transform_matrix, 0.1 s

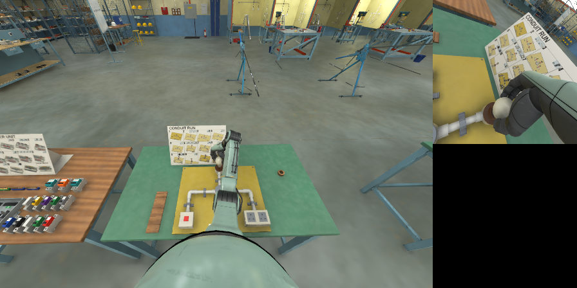R 725 -19 123, -13 -12 -98, 71 69 -17, 49, tips 19 20 149, 31 88 150, 8 89 150, -13 49 71. Base. Head 0 45. Camera 111 0 891, 71 0 -71, 0 -100 0
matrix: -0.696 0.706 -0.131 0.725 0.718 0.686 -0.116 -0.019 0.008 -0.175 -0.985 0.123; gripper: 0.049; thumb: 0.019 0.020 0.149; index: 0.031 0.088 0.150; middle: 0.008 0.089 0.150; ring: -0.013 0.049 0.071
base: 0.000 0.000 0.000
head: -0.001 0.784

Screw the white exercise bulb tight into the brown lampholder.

matrix: -0.432 0.889 -0.153 0.727 0.902 0.426 -0.070 -0.020 0.003 -0.168 -0.986 0.122; gripper: 0.035; thumb: 0.020 0.034 0.147; index: 0.030 0.083 0.149; middle: 0.008 0.082 0.148; ring: -0.013 0.050 0.068
